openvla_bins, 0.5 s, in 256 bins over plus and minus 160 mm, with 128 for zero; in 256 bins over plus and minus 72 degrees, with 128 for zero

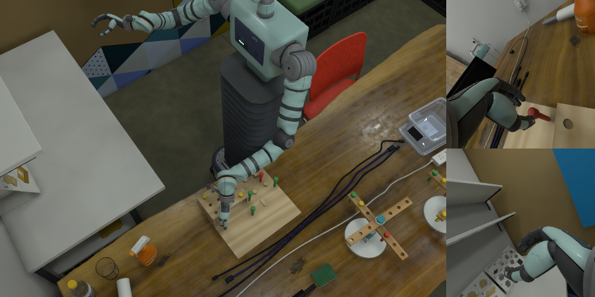R -516 -491 1719, -80 60 -6, -59 -76 28, 42, tips 13 12 104, 18 67 105, 3 67 105. L 3 300 1768, 2 50 87, 4 -87 49, 30, tips 13 -18 104, 17 -61 105, 3 -61 105. Base. Camera 1809, -3 -50 -87

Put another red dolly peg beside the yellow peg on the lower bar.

128 128 128 128 128 128 134 128 128 128 128 128 128 128 128 128 129 129 128 128 128 128 97 128 128 128 128 128 128 128 128 128 128 128 128
